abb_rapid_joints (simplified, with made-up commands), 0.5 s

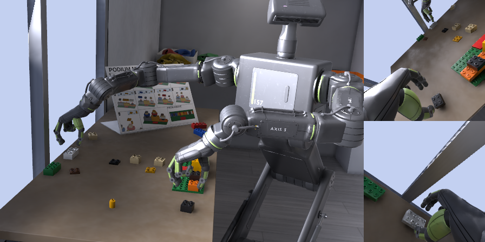R joints 60 72 -63 85 45 -78 77, 500 -564 795, -1 -1 -100, 48 -88 0, 45, tips 15 17 124, 23 76 125, 6 77 125, -10 41 66, -22 39 59. L joints 82 20 -84 75 95 -56 -20, 550 -24 823, 0 -1 -100, -33 95 -1, 45, tips 15 -17 124, 24 -76 125, 6 -77 125, -10 -40 66, -21 -39 60. Torso joints 295. Base. Camera 1439 547 1293, -79 -54 -27, -58 81 6
T_ROB_R: MoveAbsJ [60.5,71.8,-62.7,85.2,45.0,-78.4,76.6], v10, fine, tool0;
T_ROB_R: g_MoveTo 44.6;
T_ROB_R: Set_thumb [15.2,17.0,124.3];
T_ROB_R: Set_index [23.2,76.2,125.1];
T_ROB_R: Set_middle [5.8,76.9,124.9];
T_ROB_R: Set_ring [-10.1,40.6,66.4];
T_ROB_R: Set_little [-21.7,38.5,59.4];
T_ROB_L: MoveAbsJ [82.1,20.3,-83.8,75.1,94.6,-55.6,-20.4], v10, fine, tool0;
T_ROB_L: g_MoveTo 45.0;
T_ROB_L: Set_thumb [15.0,-16.5,124.1];
T_ROB_L: Set_index [23.7,-76.2,124.9];
T_ROB_L: Set_middle [6.0,-76.9,125.2];
T_ROB_L: Set_ring [-9.6,-40.2,65.9];
T_ROB_L: Set_little [-21.4,-38.9,59.7];
Set_torso [295.4];
Set_base [0.0,0.0,0.0];

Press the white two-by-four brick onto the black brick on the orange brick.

T_ROB_R: MoveAbsJ [59.6,71.6,-62.8,85.1,44.9,-77.8,77.9], v10, fine, tool0;
T_ROB_R: g_MoveTo 37.5;
T_ROB_R: Set_thumb [15.2,22.0,124.3];
T_ROB_R: Set_index [23.2,74.2,125.1];
T_ROB_R: Set_middle [5.8,74.9,124.9];
T_ROB_R: Set_ring [-10.1,40.6,65.4];
T_ROB_R: Set_little [-21.4,38.6,59.5];
T_ROB_L: MoveAbsJ [82.1,20.3,-83.8,75.2,94.5,-55.5,-20.2], v10, fine, tool0;
T_ROB_L: Set_thumb [14.9,-16.5,123.7];
T_ROB_L: Set_index [23.7,-76.3,124.8];
T_ROB_L: Set_middle [6.0,-76.5,124.8];
T_ROB_L: Set_ring [-9.7,-40.2,65.7];
T_ROB_L: Set_little [-21.2,-39.1,59.2];
Set_base [0.0,-0.1,0.0];
